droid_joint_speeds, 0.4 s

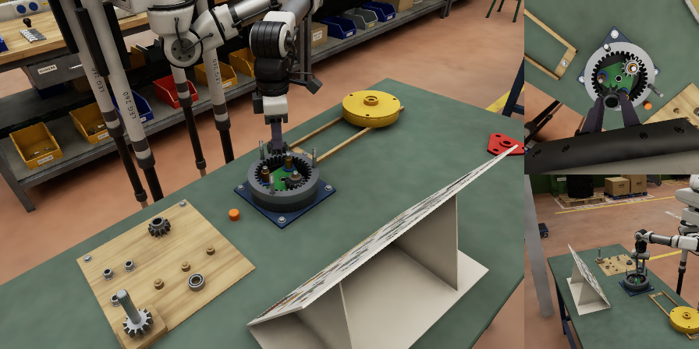R joints -66 106 83 128 74 86 66, 610 1 138, 0 0 -100, 79 -62 0, 28. Torso joints 650. Base. Camera 1132 -438 591, -62 46 -63, 64 76 -8

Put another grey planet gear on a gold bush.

[-0.13, -0.06, 0.06, 0.00, 0.08, -0.02, 0.12, 0.85, 0.000, 0.000, 0.000, 0.000]
